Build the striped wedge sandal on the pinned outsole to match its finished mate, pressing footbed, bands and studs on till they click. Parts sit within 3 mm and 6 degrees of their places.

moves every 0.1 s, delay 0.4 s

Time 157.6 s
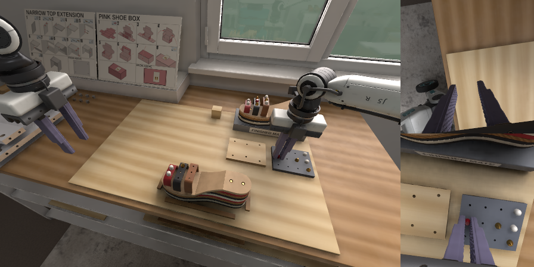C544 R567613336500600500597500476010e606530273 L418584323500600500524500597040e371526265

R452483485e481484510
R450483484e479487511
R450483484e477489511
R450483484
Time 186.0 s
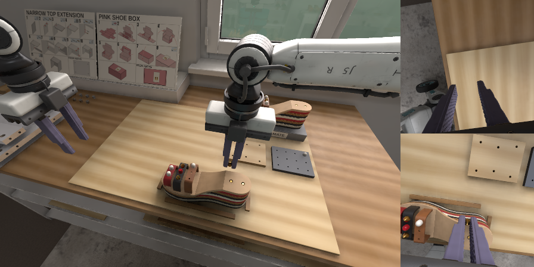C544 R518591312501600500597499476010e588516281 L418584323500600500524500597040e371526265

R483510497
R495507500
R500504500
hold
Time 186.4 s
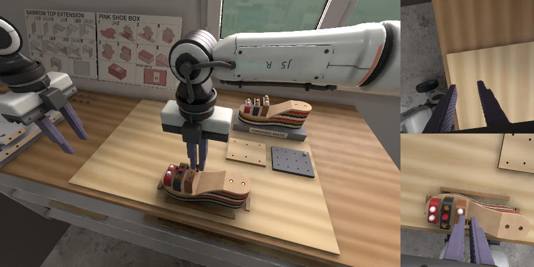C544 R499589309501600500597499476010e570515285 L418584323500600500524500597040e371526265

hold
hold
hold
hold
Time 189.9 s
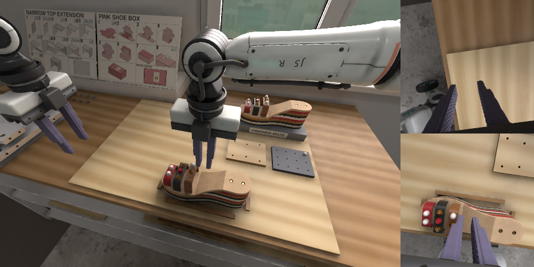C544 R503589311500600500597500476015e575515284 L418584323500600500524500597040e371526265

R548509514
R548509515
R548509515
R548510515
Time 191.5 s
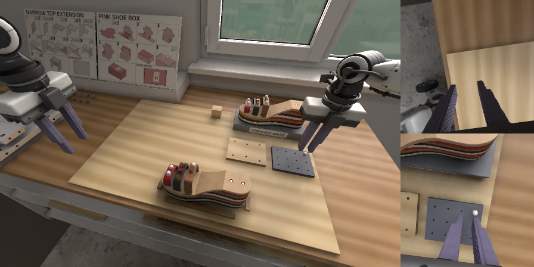C544 R588605337500600500597500476018e613527267 L418584323500600500524500597040e371526265

R500501500500500500500
R499508500
R499516500
R500518500
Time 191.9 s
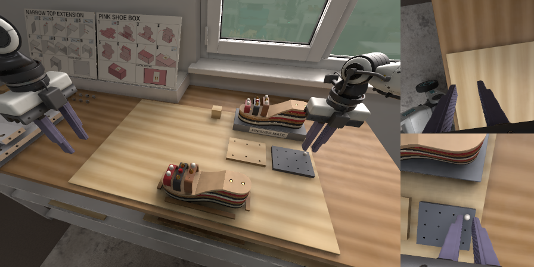C544 R591605338500600500597500476018e613528267 L418584323500600500524500597040e371526265

R500515500
R500509500
hold
hold
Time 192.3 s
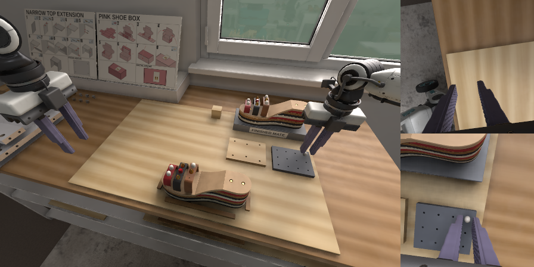C544 R591609338500600500597500476018e613530267 L418584323500600500524500597040e371526265

R500499500500500500482
hold
hold
hold
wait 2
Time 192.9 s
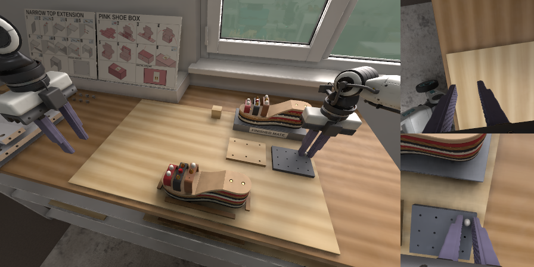C544 R591613338500600500597500476018e612532267 L418584323500600500524500597040e371526265

R500499500
R500493500
R497487499
R485485495
R471486490
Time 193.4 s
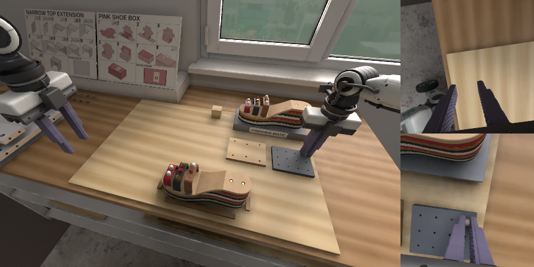C544 R591613338500600500597500476009e612532267 L418584323500600500524500597040e371526265

R460485486
R454485484
R452485483
R452486483
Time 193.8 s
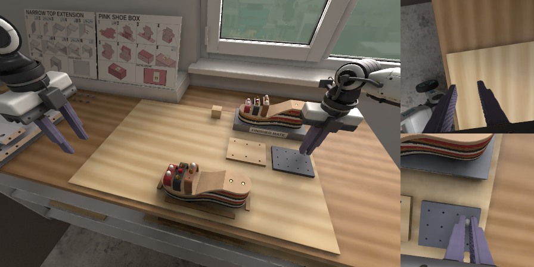C544 R586608337500600500597500476009e613529267 L418584323500600500524500597040e371526265

R452486483e486486509
R452485483e484487510
R453485483e482489511
R452486483
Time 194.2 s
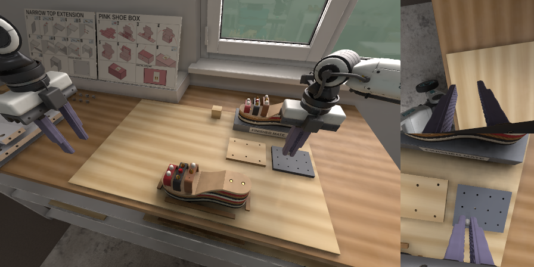C544 R567601330501600501597499476009e610525268 L418584323500600500524500597040e371526265

R452486484
R452487484
R452488483
R452488483
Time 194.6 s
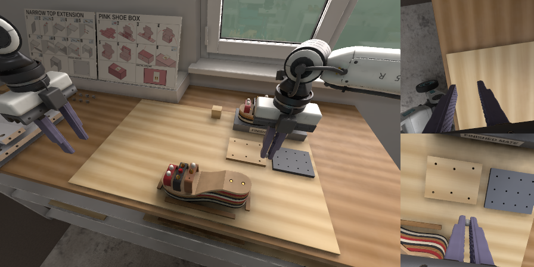C544 R546595322501600500597500476009e604520273 L418584323500600500524500597040e371526265

R451489483
R451491483
R451495483
R452500484
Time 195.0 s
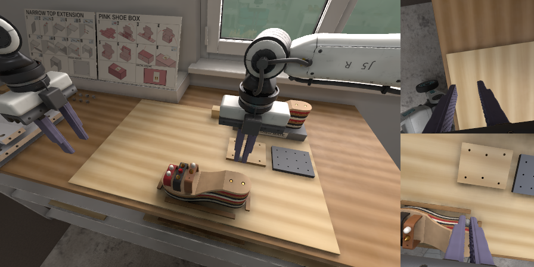C544 R528590316501600500597499476009e592516278 L418584323500600500524500597040e371526265

R461508487
R473515491
R487515496
R496510499
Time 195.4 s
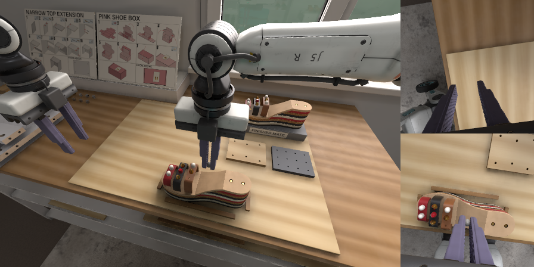C544 R506586308501600500597499476009e576513283 L418584323500600500524500597040e371526265

hold
hold
hold
hold
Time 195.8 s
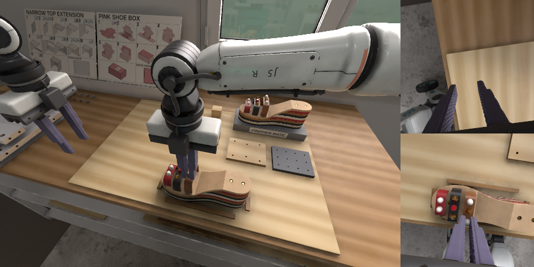C544 R494591304500600500597500476009e566515285 L418584323500600500524500597040e371526265

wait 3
R500502500
R500503500
R500505500
R500505500
hold
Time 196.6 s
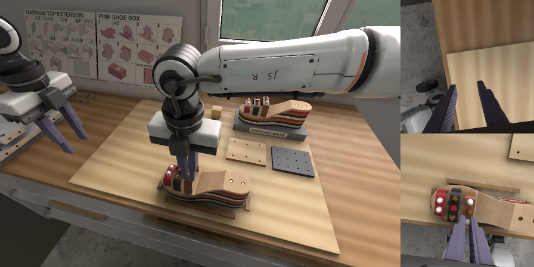C544 R494592304500600500597500476009e566515286 L418584323500600500524500597040e371526265

hold
hold
R500508500
R500514500
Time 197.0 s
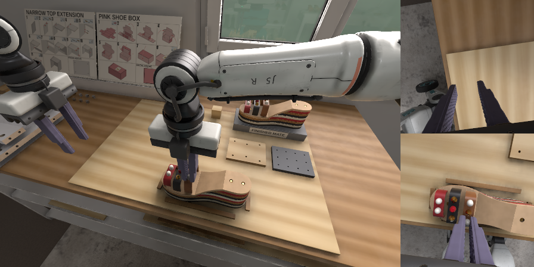C544 R494594304500600500597500476009e566516286 L418584323500600500524500597040e371526265

R500515500
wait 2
R501514500
R501513500
R500508500
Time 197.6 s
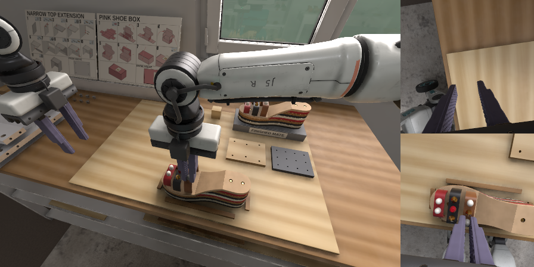C544 R494594305500600501597500476009e566517286 L418584323500600500524500597040e371526266

R500502500499500500510
R500501500500500500506
R500501500500500500500
hold
hold
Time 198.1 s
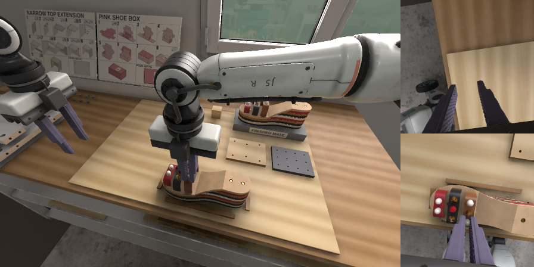C544 R494594304500600500597500476009e566517286 L418584323500600500524500597040e371526265

hold
R500499500
R500493500
R503486499500500500505
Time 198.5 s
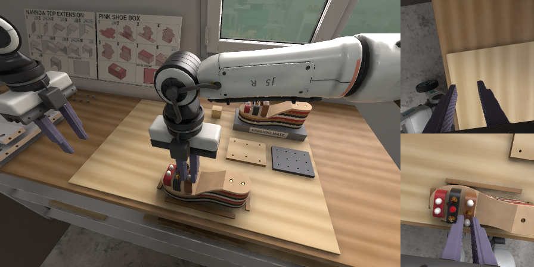C544 R494594304500600500597500476015e566517286 L418584323500600500524500597040e371526265

R515486496
R530490493500500500511
R542493490e541491489
R548493488500500500515
R548494487
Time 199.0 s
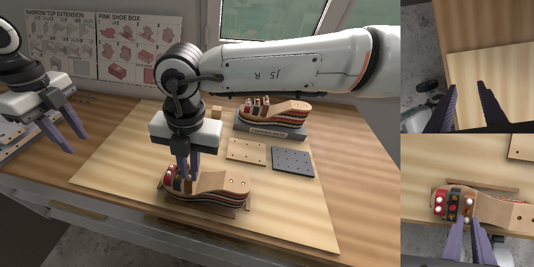C544 R495591304500600500597500476015e567515285 L418584323500600500524500597040e371526265

R545495488499500499504
R539496490499500499500
R534497492499500499506
R538496491
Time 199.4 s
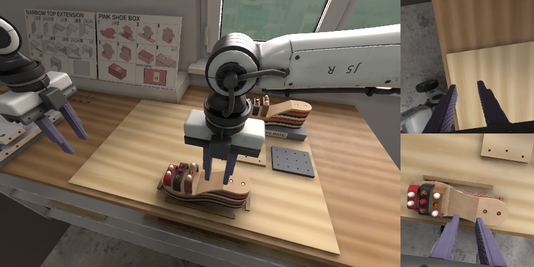C544 R511588300500600501597501476031e583512281 L418584323500600500524500597040e371526265

R545495489500500500506
R549496487
R548497488500500499503
R538498490e525503471
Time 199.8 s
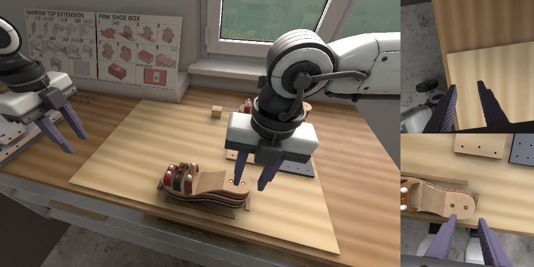C544 R528586296500600500597500476041e599512273 L418584323500600500524500597040e371526265

R526499493499500499500e516501479
R513500497
hold
hold
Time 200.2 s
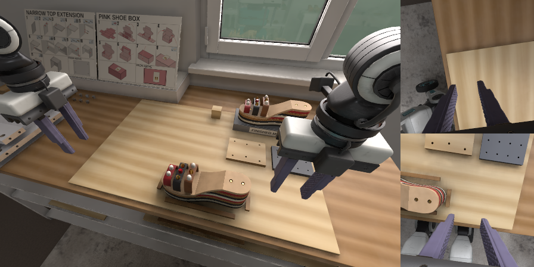C544 R550584290500600501597501476050e617514259 L418584323500600500524500597040e371526265

hold
hold
hold
hold
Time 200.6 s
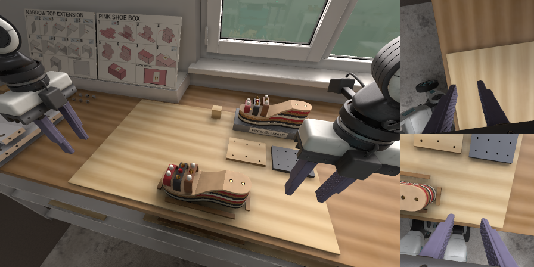C544 R555584289500600500597500476050e621515253 L418584323500600500524500597040e371526265

hold
hold
hold
hold
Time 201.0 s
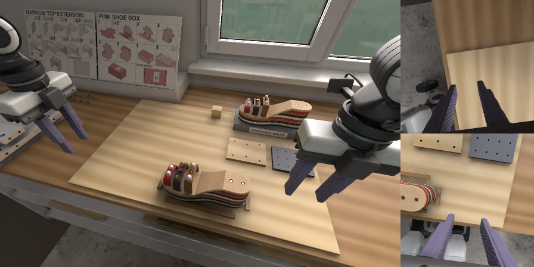C544 R555584289500600500597500476050e621514253 L418584323500600500524500597040e371526265

hold
hold
hold
hold
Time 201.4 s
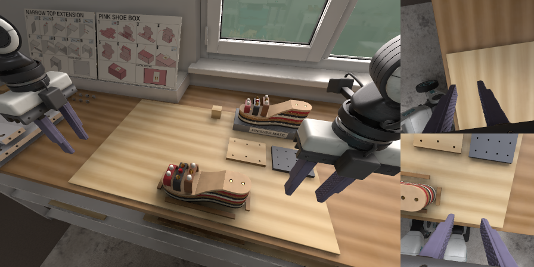C544 R555584289500600500597500476050e621514253 L418584323500600500524500597040e371526265

done
